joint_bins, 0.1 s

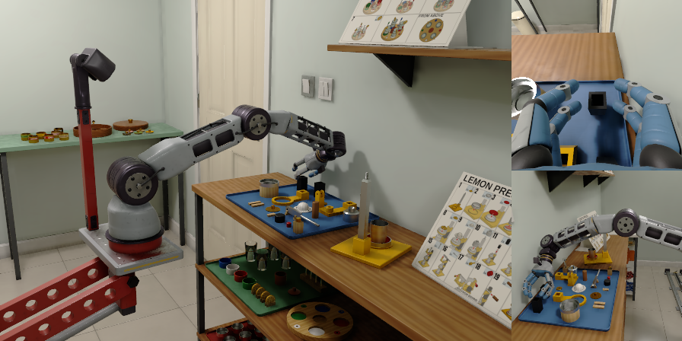R joints 6 65 48 55 76 -18, 1083 123 906, 8 79 -61, 99 -10 0, 50, tips 19 -33 147, 18 33 147, -18 32 147, -18 -32 147. Torso joints 346. Base. Camera -233 -1365 1449, 57 78 -26, 81 -58 1

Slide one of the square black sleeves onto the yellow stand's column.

128 130 128 129 127 126 83 128 130 128 128 126 128 128 126 128 128 130 128 128 128 128 128
